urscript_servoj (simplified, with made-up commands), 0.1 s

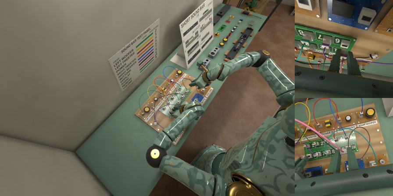R joints 106 34 -79 114 102 -109 103, 566 -103 171, 48 8 -87, 17 -99 0, 17. L joints 95 26 -88 116 90 -119 138, 541 84 69, 52 9 -85, -17 99 0, 17. Torso joints 196. Base. Camera 357 392 869, 40 -28 -87, -66 -75 -6
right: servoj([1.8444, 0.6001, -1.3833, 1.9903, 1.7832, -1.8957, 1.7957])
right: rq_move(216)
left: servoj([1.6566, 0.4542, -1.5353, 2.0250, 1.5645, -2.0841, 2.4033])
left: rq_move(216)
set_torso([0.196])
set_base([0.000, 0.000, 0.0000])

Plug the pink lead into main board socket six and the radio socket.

right: rq_move(255)
left: servoj([1.6462, 0.4527, -1.5394, 2.0232, 1.5477, -2.0779, 2.4009])
left: rq_move(255)
set_base([0.000, 0.000, -0.0002])
